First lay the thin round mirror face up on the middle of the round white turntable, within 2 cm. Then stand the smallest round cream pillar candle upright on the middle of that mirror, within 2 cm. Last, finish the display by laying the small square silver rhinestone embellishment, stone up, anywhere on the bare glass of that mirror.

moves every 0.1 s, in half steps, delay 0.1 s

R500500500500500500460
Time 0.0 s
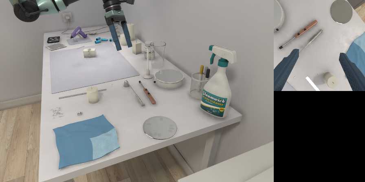C532 R481568445525592469457482412080e396523438

R500500500500500500460
R500500500500500500460
R500500500500500500460
R500500500500500500460
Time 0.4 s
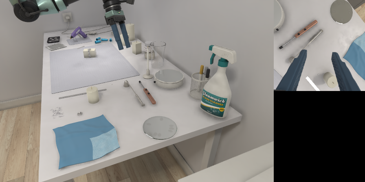C532 R481568445525592469457482412034e396523438

R500500500500500500466
hold
hold
hold
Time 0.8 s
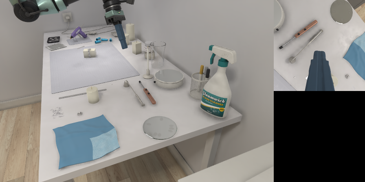C532 R481568445525592469457482412000e396523438

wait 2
R503500500501502498500
R507498497502506497500
R512494496503510495500e508500499
R518492496506516492500e512502496
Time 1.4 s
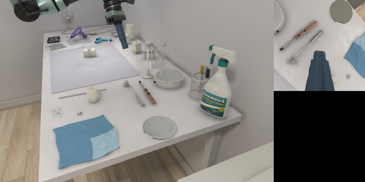C532 R483567445526592469453484413000e397523438

R525492493510522490500e515504496
R531490490512528487500e518504496
R536488487514532483500e520504492
R539486483517536480500e521504491
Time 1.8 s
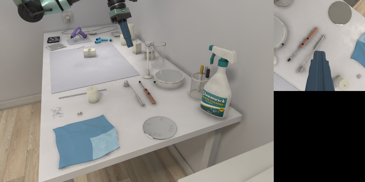C532 R489565442529591472435497424000e401524438

R543484481520542480500e525504489
R546482476521546478500e529504486
R548482470522550476500e529504484
R548482468525552476500e528506481
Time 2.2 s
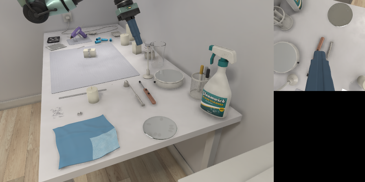C532 R499561437535590475414520452000e407525435

R548482463526554474500e529506476
R547482458527558475500e529506474
R542482454530562475500e525506471
R539484452531562473500e522506469
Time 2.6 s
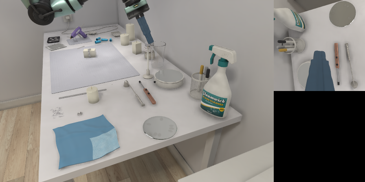C532 R509557428541588477409542499000e414526430

R539488449533562474500e520506465
R533490447535564476500e518506464
R527494445535566476500e514506463
R522496445536566477500e508506464
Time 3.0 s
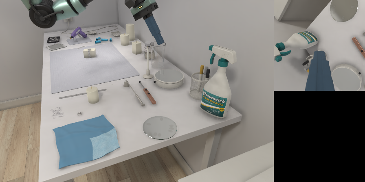C532 R517555417546586478431550552000e418527423

R518498444538566478500e506506465
R513502448538566478500e501506464
R507506449538564481500e497506466
R500508451540564482500e493504468
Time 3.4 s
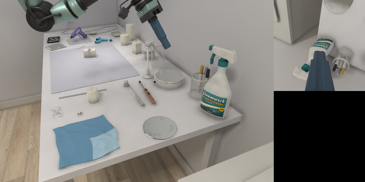C532 R520555405549585479474537589000e418528415

R497512456539562483500e489504470
R495514459539560483500e490504473
R491516461539558486500e487506476
R489516467538556488500e487504481
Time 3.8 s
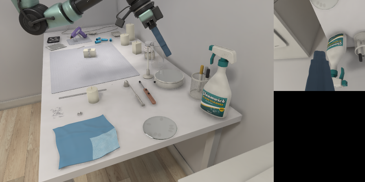C532 R519558396549585482521508597000e416529409

R488516472537556489500e484502484
R486516475537552489500e485502487
R485518480533548492500e484504488
R487514484530544492500
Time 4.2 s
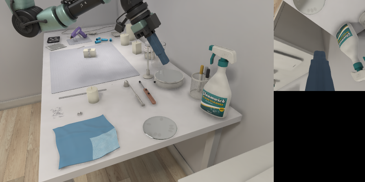C532 R516562390549586486557481580000e413530406

R486514485529542494500
R487512491528538495500
R490512490523534495500
R490510493521528495500
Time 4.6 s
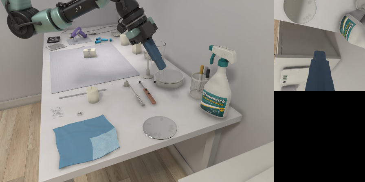C532 R513565388549586489576464554000e410530405

R492508494517522497500
R495506497514518498500
R496504499510514500500
R496502499506508499500
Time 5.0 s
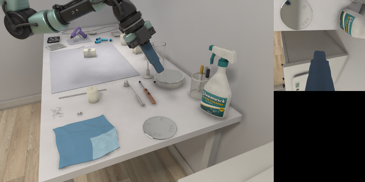C532 R512566387549587491582457538000e409530405

R498500499503504500500
hold
hold
hold
R502504501
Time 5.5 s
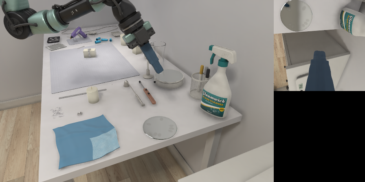C532 R511566387549587491583457536000e408530405

R500512500e500512500
R500522500e500524500
R500534500e500536500
R500542500e498540499
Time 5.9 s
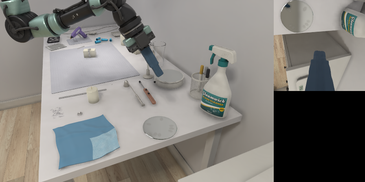C532 R511571387549587491583457536000e408535405

R500550500e497542500
R500550500e497542500
R500546500e497542500
R500542500e498540499
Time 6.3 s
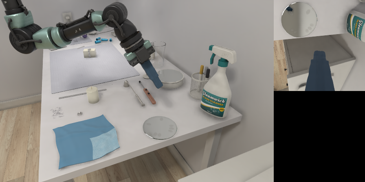C532 R511582387549587491583457536000e408544405

R500538500e500540500
R500538500e500540500
R500538500e500540500
R500540500e500540500
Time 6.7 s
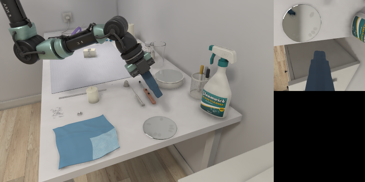C532 R511591387549587491583457536000e408553405

R500540500e500540500
R500538500e500540500
R500538500e500540500
R500538500e500540500
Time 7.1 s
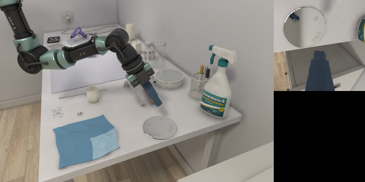C532 R511599387549587491583457536000e408562405

R500540500e500540500
R500540500e500540500
R500540500e500540500
R500540500e500540500
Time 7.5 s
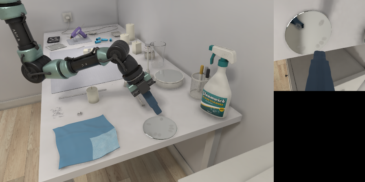C532 R511609387549587491583457536000e408571405

R500536500e500540500
R500526500e503540500
R500514500e503526500
hold
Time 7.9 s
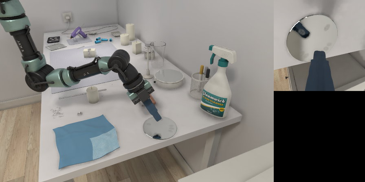C532 R511614387549587491583457536000e408579405

hold
hold
hold
R504508501
R509516501
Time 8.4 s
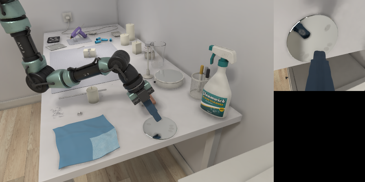C532 R511614387549587491583457536000e409578405

R513526502
R516532502
R513528502
R506522502
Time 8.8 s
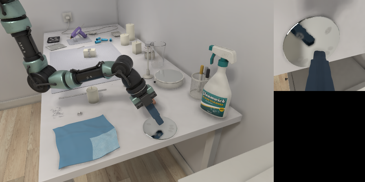C532 R514620387549587491583457536000e410578405

R503516500
R501510498
R503506490
R507504480
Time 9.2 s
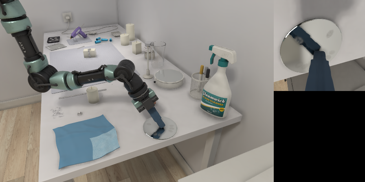C532 R515622387549587492582457536000e411578405

R512504467
R516504457
R513504460
R508504471
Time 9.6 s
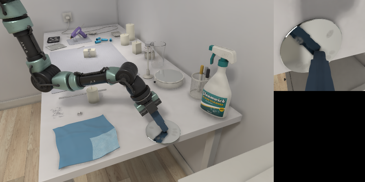C532 R518622380549587492582457536000e415578404

R503504485
hold
hold
R501498496502498497500
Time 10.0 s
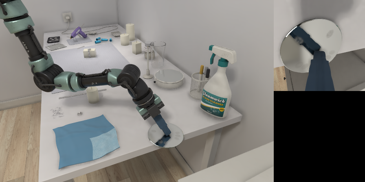C532 R519622378549587492582457536000e416577404

R502488494507494493500
R504480488513488489500
R502476484516484484500
R496480475520482480500
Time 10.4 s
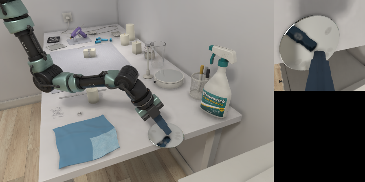C532 R520619375556583503575447538000e415577403

R489488470522480479500
R487494466522480479500
R487496464522482479500
R487498464521482481500
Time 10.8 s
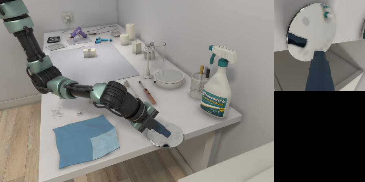C532 R517617369565572523562432538000e416577399

R485498462521480481500
R484496464522480479500
R486498465521482478510
R486502471518484481508
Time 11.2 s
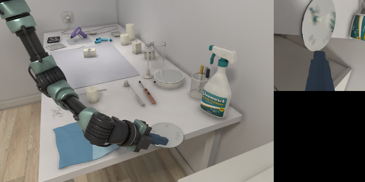C532 R514616361571555544545417533000e425573391

R489508477516484484518
R493518490514488488500
R496526499511490491528
R497530505507492493500
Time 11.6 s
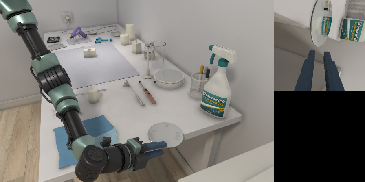C532 R512619357571541557531409526029e431568381

R498530503506494495508
R498524503505496496500
R499514502502496497500
R499508502
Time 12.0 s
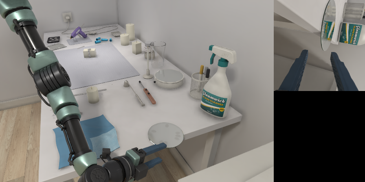C532 R512624358570534562526406523044e433562372

hold
hold
hold
R504500505
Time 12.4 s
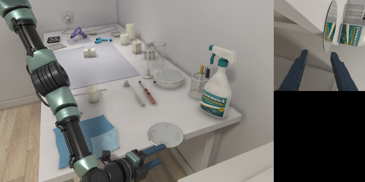C532 R512625358570534563525406523044e433562372

R509500511
R515500520
R519500528
R521500532
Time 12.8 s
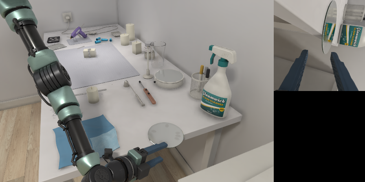C532 R514625361570534563525406523044e434564376

R521500530
R517500522
R510500514500500500494
R504496508
